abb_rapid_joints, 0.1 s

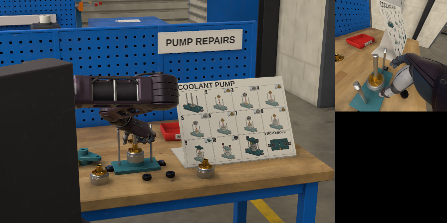R joints 92 126 -118 122 25 -73 147, 182 -591 114, 43 -25 -87, -51 -86 0, 70, tips 12 -2 104, 20 81 105, 6 80 105, -9 34 56, -18 32 50. Torso joints 675. Base. Camera -1010 488 712, 67 -68 -30, -72 -70 0
MoveAbsJ [92.2,126.4,-118.2,122.4,25.1,-73.0,147.1], vmax, fine, tool0;
g_MoveTo 70.0;
Set_thumb [12.2,-2.1,104.4];
Set_index [19.9,80.5,105.5];
Set_middle [5.6,80.4,105.5];
Set_ring [-8.6,33.8,55.7];
Set_little [-18.1,32.4,49.6];
Set_torso [674.7];
Set_base [0.0,0.0,0.0];

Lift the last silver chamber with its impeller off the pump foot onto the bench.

MoveAbsJ [93.1,124.4,-120.4,120.4,24.4,-72.7,148.6], vmax, fine, tool0;
g_MoveTo 70.2;
Set_thumb [12.2,-2.6,104.5];
Set_index [19.9,80.7,105.4];
Set_little [-17.8,32.5,49.6];
Set_base [0.0,-0.1,0.0];
